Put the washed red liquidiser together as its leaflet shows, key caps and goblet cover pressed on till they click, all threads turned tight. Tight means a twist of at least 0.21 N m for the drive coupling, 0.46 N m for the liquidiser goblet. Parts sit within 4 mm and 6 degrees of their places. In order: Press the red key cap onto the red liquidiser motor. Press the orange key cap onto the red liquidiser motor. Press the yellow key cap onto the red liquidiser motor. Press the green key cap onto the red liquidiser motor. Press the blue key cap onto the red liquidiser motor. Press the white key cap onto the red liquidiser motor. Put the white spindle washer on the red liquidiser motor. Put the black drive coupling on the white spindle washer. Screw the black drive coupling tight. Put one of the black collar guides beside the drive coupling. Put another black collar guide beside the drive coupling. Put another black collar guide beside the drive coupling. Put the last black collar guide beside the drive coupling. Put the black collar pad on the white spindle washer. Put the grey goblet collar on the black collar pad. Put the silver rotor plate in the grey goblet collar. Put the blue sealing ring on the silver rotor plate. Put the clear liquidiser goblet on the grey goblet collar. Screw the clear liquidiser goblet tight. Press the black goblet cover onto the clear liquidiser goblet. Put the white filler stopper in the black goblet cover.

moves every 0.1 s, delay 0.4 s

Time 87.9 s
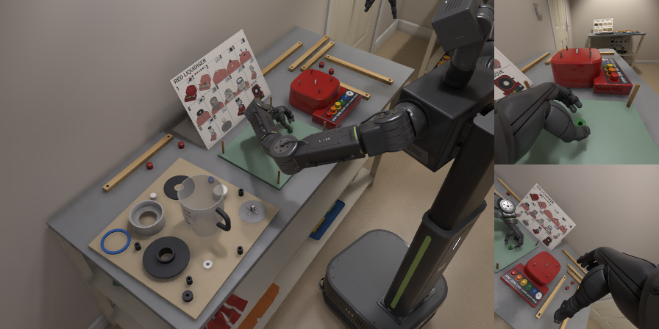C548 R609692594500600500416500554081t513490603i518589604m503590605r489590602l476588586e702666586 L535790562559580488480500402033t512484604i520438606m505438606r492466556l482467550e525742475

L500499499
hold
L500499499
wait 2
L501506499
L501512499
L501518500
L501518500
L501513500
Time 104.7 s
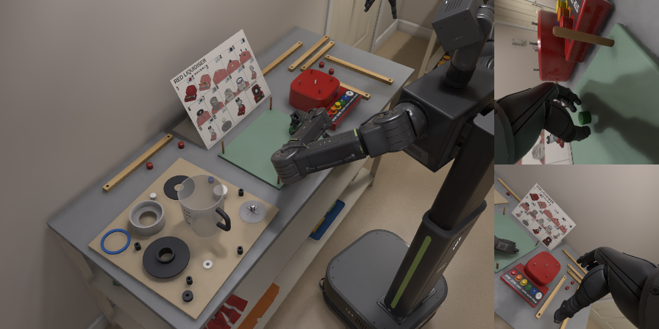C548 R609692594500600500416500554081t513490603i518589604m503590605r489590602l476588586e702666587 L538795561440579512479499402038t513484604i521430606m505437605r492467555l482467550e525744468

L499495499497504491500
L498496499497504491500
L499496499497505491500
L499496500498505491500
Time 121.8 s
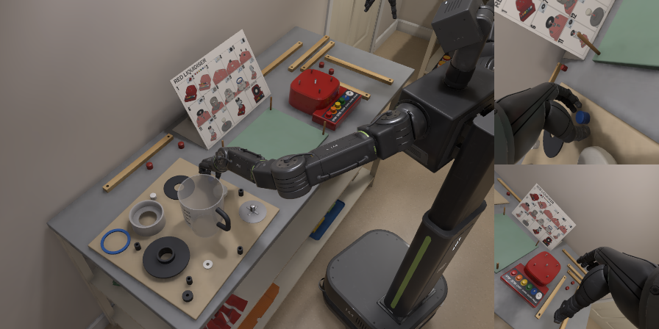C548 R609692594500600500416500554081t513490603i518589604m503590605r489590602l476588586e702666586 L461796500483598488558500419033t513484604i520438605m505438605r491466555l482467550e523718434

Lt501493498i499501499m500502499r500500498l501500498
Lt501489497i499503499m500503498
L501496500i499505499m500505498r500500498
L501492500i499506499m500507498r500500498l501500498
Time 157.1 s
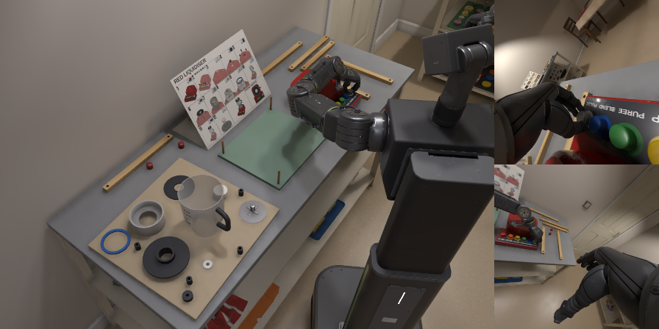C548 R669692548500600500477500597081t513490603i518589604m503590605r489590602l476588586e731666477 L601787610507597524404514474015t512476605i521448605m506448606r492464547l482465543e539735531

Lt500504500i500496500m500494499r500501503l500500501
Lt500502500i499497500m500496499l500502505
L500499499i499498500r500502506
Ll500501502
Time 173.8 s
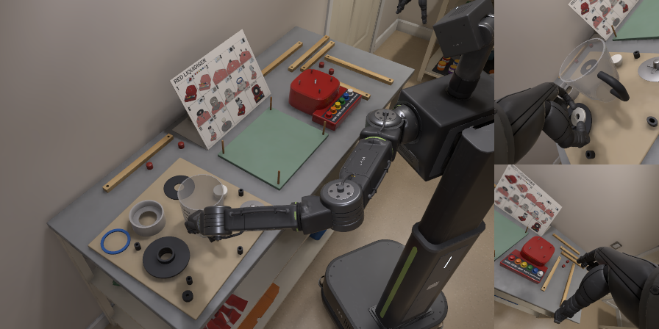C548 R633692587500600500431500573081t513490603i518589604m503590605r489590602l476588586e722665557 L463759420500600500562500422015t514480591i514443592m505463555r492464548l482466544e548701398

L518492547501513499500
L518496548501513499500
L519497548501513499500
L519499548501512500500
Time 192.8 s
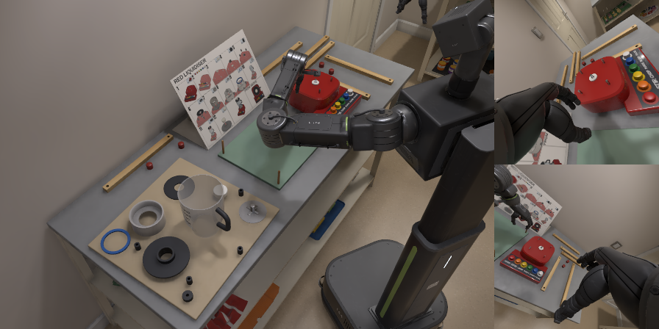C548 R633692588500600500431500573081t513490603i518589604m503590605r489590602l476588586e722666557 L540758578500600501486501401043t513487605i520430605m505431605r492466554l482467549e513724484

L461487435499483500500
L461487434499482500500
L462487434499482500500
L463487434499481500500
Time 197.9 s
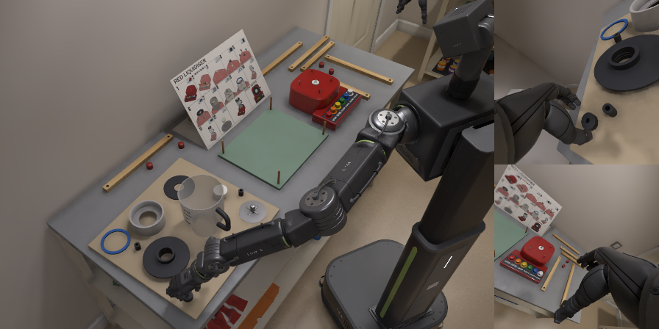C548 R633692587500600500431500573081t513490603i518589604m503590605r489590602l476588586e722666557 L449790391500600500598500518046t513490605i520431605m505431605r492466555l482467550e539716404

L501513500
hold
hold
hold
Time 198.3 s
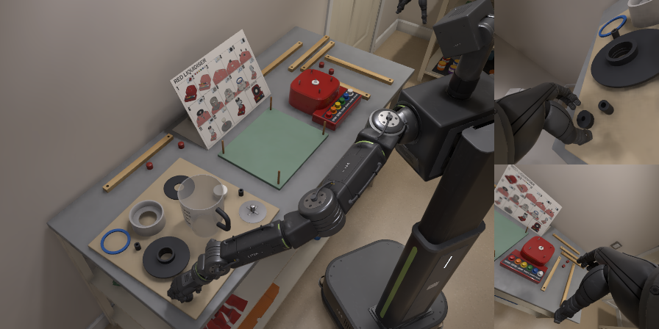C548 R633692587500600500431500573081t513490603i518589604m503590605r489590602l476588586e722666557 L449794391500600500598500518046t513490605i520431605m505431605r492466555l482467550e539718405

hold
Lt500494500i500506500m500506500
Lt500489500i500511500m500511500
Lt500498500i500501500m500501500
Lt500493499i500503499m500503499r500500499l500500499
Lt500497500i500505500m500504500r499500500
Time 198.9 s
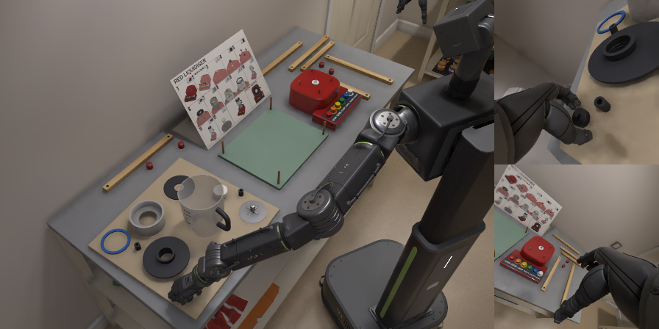C548 R633692587500600500431500573081t513490603i518589604m503590605r489590602l476588586e722666557 L449797391500600500598500518046t513490605i520431605m505431605r492466555l482467550e538721406

Lt500496500i500505500m500505500r500500501
Lt500497500i500504500m500504500r500500501
Lt500496499i500500499m500501499r501500500
Lt501490498i499503499m500503499r500500498l501500498
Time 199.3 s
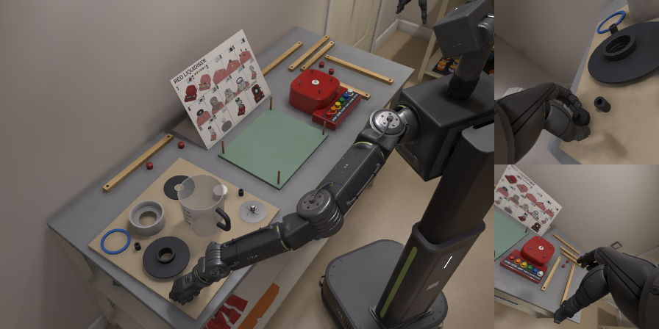C548 R633692587500600500431500573081t513490603i518589604m503590605r489590602l476588586e722666557 L449797391500600500598500518032t513482604i520438605m505437605r492466555l482467550e538721406

Lt501485496i499505499m500505498
L501497500t501487497i499506499r500500497
L501492500t501487497i499508499m500508498l500500498
L501487500t500489497m499507498r500500498
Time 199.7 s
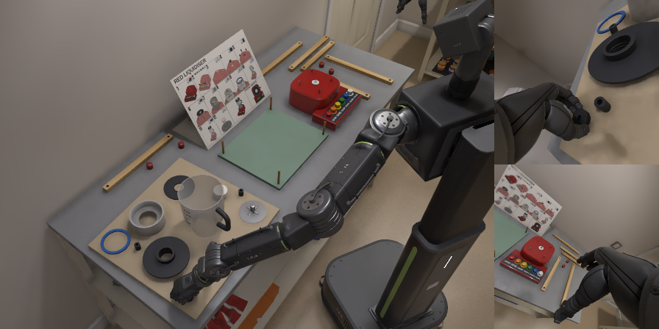C548 R633692587500600500431500573081t513490603i518589604m503590605r489590602l476588586e722666557 L449797391500600499598500518026t513480604i520441605m505440605r492466555l482467549e538721406

L502483500t500492498i500506499m499506499r500500498l500500498
L502485500t500491498r500500498l501499498
L502489500m500505499r500500498
Li499504499r500500498l500499498
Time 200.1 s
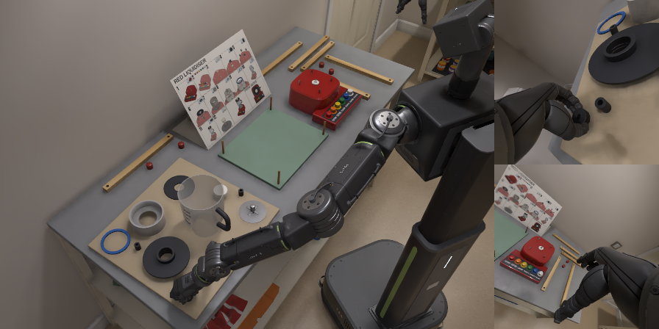C548 R633692587500600500431500573081t513490603i518589604m503590605r489590602l476588586e722666557 L449796391500600500598500518025t513479604i520442605m506441605r492466553l482467547e538720406

L501498500
Lr500499498
hold
L501497500
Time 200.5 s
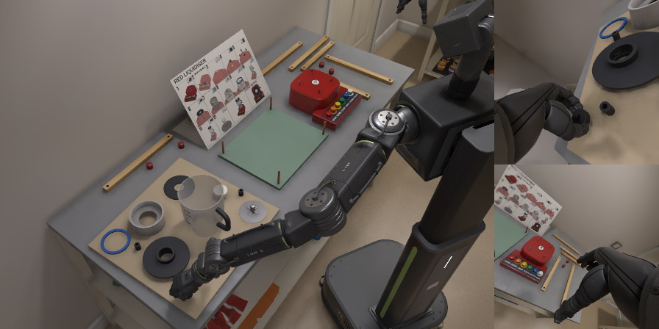C548 R633692587500600500431500573081t513490603i518589604m503590605r489590602l476588586e722666557 L449792391500600499598500518024t513479604i520443605m505441605r492466550l483466544e539716404

L501489500
L501478500r499499499l500499499
L501461500
L502446501
L502437503500501500500
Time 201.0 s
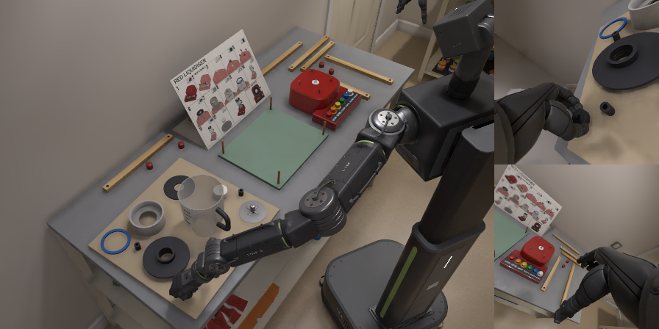C548 R633692587500600500431500573081t513490603i518589604m503590605r489590602l476588586e722666557 L449791391500600500598500518024t513479604i520442605m505441605r492466548l482466544e539716404

L503434507500502500500t500488497i499505498m501506497r500499499
L505437519501506500500t500487496i499506498m501507497
L507441532501510500500t500486496
L510449546501514500500m500507498
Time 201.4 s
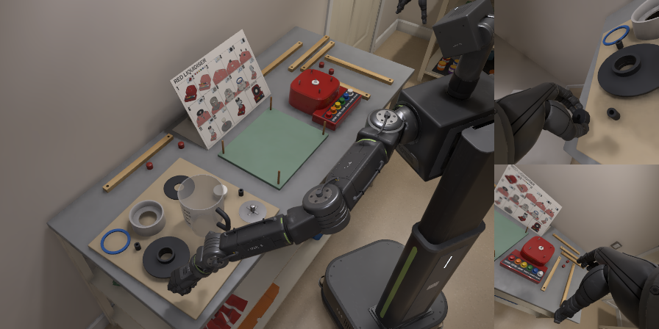C548 R633692587500600500431500573081t513490603i518589604m503590605r489590602l476588586e722666557 L449782391500600499598500518024t513479604i520442605m505441605r491465547l482465543e541710403

L512456556500518500500
L514465564500520500500
L515472568500521500500
L515478571501522499500
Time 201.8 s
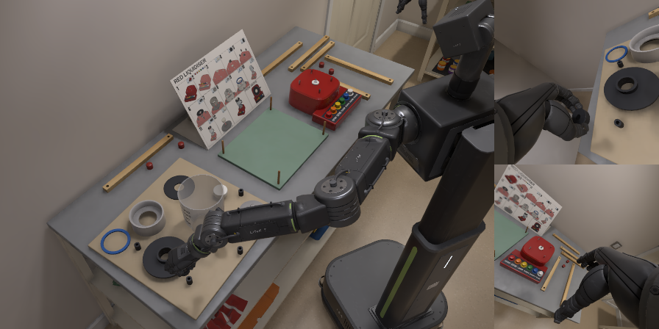C548 R633692587500600500431500573081t513490603i518589604m503590605r489590602l476588586e722666557 L450762396500600500599500514024t513479604i520443605m506441605r491464547l482465543e546699400

L516481573501522499500
L517485573501522499500
L518487574501521500500
L519490573501521500500
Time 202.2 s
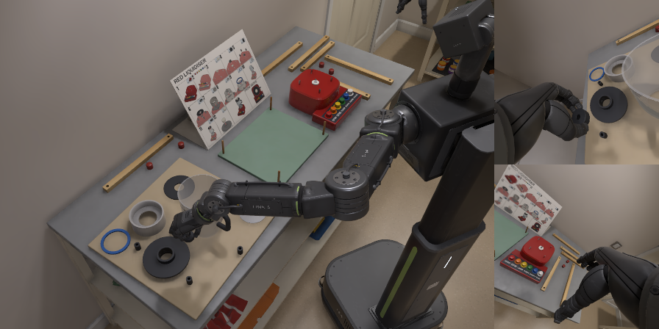C548 R633692587500600500431500573081t513490603i518589604m503590605r489590602l476588586e722666557 L454748417499600499600501491024t512479604i520443605m506441605r491464547l482465542e550691399

L521492573501520500500
L522494573501519499500
L523497573501518499500
L524499573501517500500
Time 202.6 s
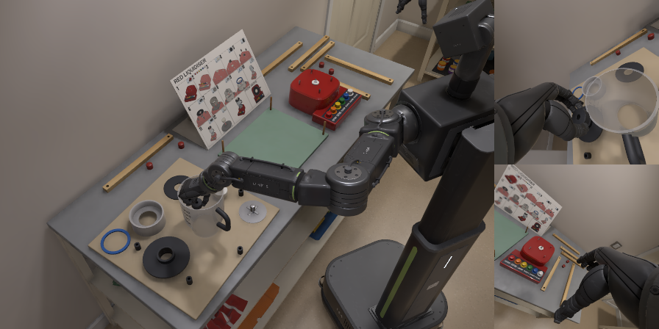C548 R633692587500600500431500573081t513490603i518589604m503590605r489590602l476588586e722666557 L459744441500600499595500468024t512479604i520443605m506441605r491464547l482465542e548689401

L525502572501516500500
L526504571501515500500
L527506570501514500500
L529507570501513500500
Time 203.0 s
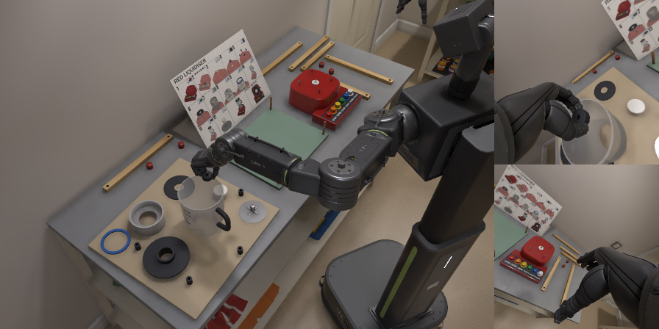C548 R633692587500600500431500573081t513490603i518589604m503590605r489590602l476588586e722666557 L465742461500600499587500451024t512479604i520443605m506441605r491464547l482465542e544689404

L530507569501513500500
L532508568501513500500
L533509567500514500500
L535509566500514500500
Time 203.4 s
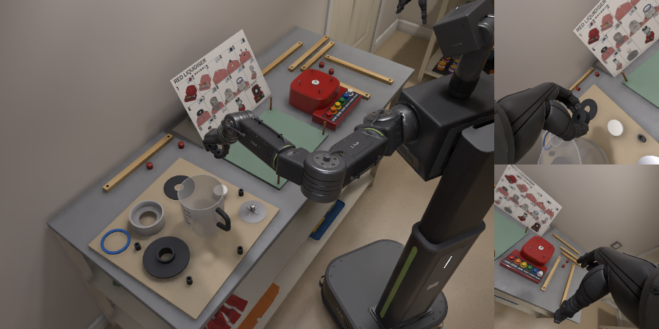C548 R633692588500600500431500573081t513490603i518589604m503590605r489590602l476588586e722666557 L474744487500600499576500435024t512479604i520443605m506441605r491464547l482465542e533690412

L537510565501514500500
L538510564501514500500
L540510563501514500500t501489498i500505499m499506498
L541511562501514500500t500491498i500504499
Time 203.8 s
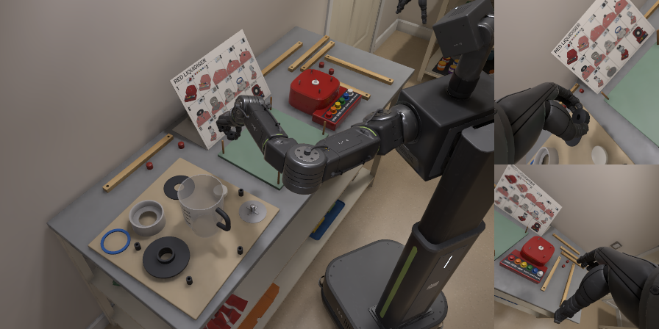C548 R633692588500600500431500573081t513490603i518589604m503590605r489590602l476588586e722666557 L484747509500600499566499425024t512479604i520443605m506441605r491464547l482465542e523695423

L543511561501514500500m500505498
L544511561501513500500
L545511560500512500500
L545510559500511500500e492529561
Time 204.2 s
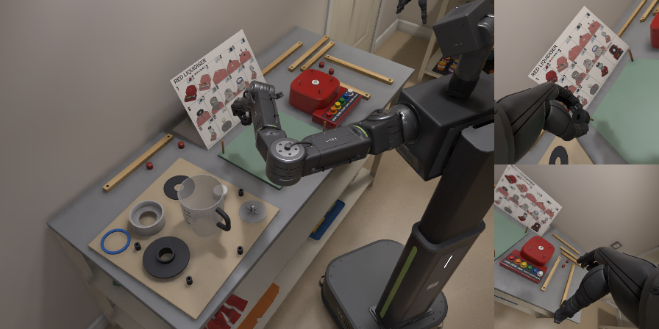C548 R633692588500600500431500573081t513490603i518589604m503590605r489590602l476588586e722666557 L496750530500600499553499416024t513479604i520443605m505441605r491464547l482465542e515705437

L546510559500510500500
L547509558501509500500t501488497i499505499m500507498
L548509558501508500500t501487497
L549509556501506500500t501486497i499506499
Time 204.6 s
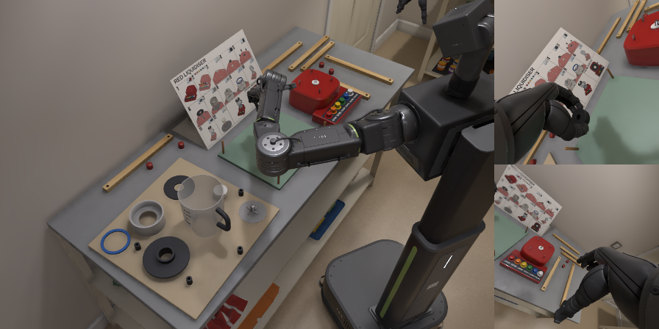C548 R633692588500600500431500573081t513490603i518589604m503590605r489590602l476588586e722666557 L510754549500600499541499409024t512479604i520443605m505441605r491464547l482465542e510716456

L550509556501505500500
L551508555m500508498e519509564
L551508555501503500500e523503564
L551508554e526496563
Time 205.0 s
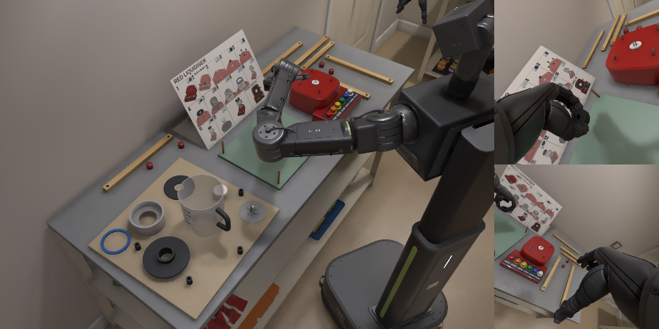C548 R633692588500600500431500573081t513490603i518589604m503590605r489590602l476588586e722666557 L524757568500600499532499405024t513479604i520443605m505441605r491464547l482465542e512723476

L551508554e530493562
L550508553
L549507552
L543507545t501488497i499505499
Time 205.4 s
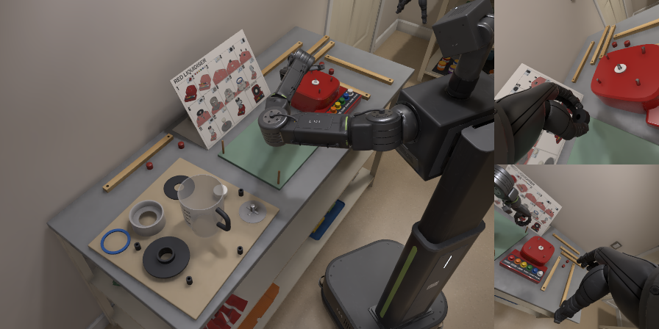C548 R633692588500600500431500573081t513490603i518589604m503590605r489590602l476588586e722666557 L541760586500600499528499404024t513478604i520443605m506441605r491464547l482465542e519725497

L535507536
L522510522
L511512511
L503510503m500506498
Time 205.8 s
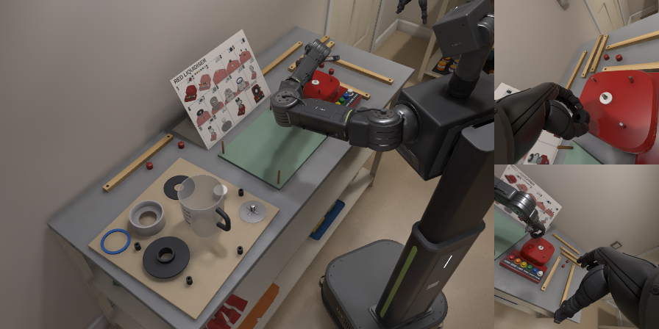C548 R633692588500600500431500573081t513490603i518589604m503590605r489590602l476588586e722666557 L557763604500600499527499404024t513478604i520443605m506441605r491464547l482465542e530725515

Lt500493498i499503499m500505498
hold
Lt500492498
L500500498t500490498
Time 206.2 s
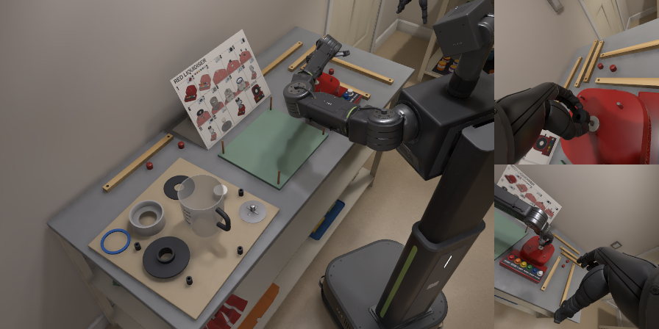C548 R634692588500600500431500573081t513490603i518589604m503590605r489590602l476588586e722666557 L564766611500600499527499404024t513479604i520443605m506441605r491464547l482465542e537726521

hold
L500502498
L499505498
L499509498
L499511498
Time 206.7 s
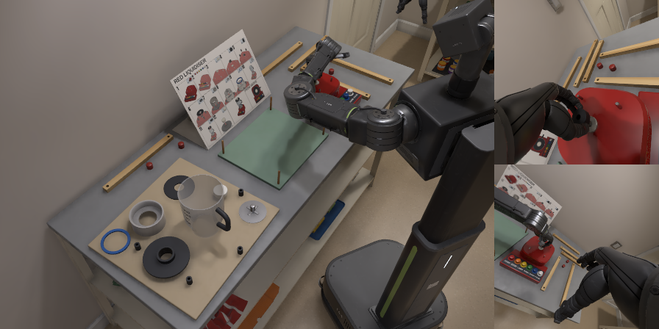C548 R633692588500600500431500573081t513490603i518589604m503590605r489590602l476588586e722666557 L564767612500600500527500404025t513479604i520443605m506442605r491464547l482465542e537727521

L499511498
L500511498500501500500
L500509498
hold
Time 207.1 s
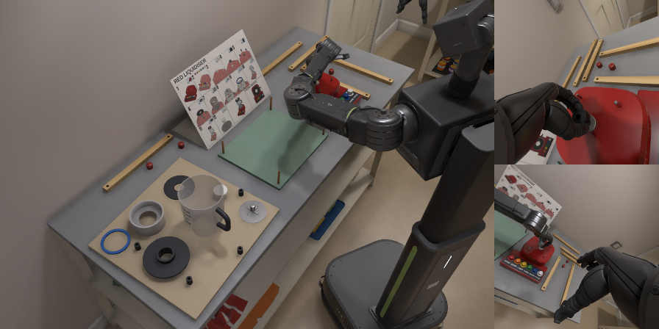C548 R633692588500600500431500573081t513490603i518589604m503590605r489590602l476588586e722666557 L564769611500600500527500404024t513479604i520442605m506441605r491464547l482465542e537727520

hold
Li499504499
Lt500488497i499505499m500506498
Lt500487497i499506499m500507498
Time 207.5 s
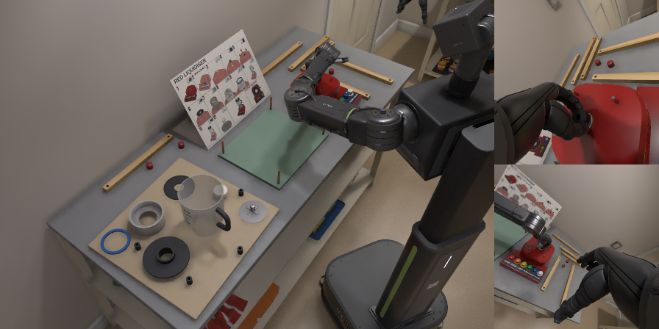C548 R633692588500600500431500573081t513490603i518589604m503590605r489590602l476588586e722666557 L564773611500600500526500404024t513479604i520442605m506441605r491464547l482465542e537729520

L500500499500503500500t501483495i499508498m499509497
L500500499500518500500t502476492i499511497m499512496
L500500499500535500500t502475491i499512497e492495495
L499500499500549500500t502475491m500513496
L499500499500556500500t501475491i498511497m500513495
L499500500501559499500t501476491
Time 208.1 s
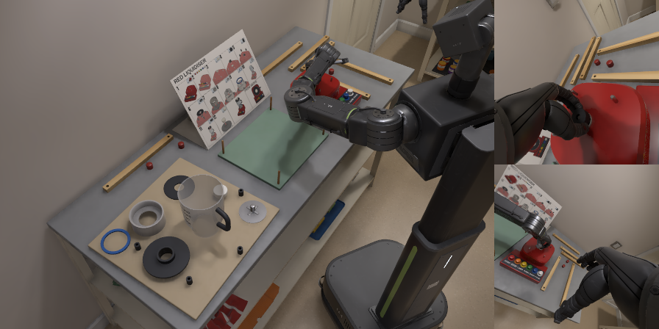C548 R633692588500600500431500573081t513490603i518589604m503590605r489590602l476588586e722666557 L564773611500600500526500403024t513478604i520443605m505441605r491464547l482465542e537729520

L499500500501559499500t500479492i498509497m500512496
L499500500501559499500t499481494i499508498m501510497
L500500500501556499500t498482494i499507498m501508497
L501500500501542499500t497483495m501508498
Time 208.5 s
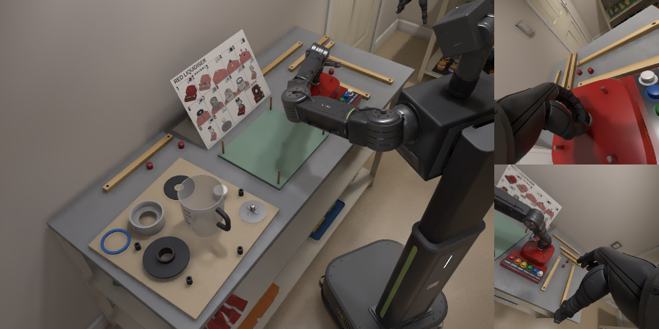C548 R633692588500600500431500573081t513490603i518589604m503590605r489590602l476588586e722666557 L564773611499600498474498404022t514478604i520444605m504442605r491464547l482465542e535728518

Lt497484496i498506499m500507498
Lt496485496
Li499505499m500506498
L500500499t496485496m500505499
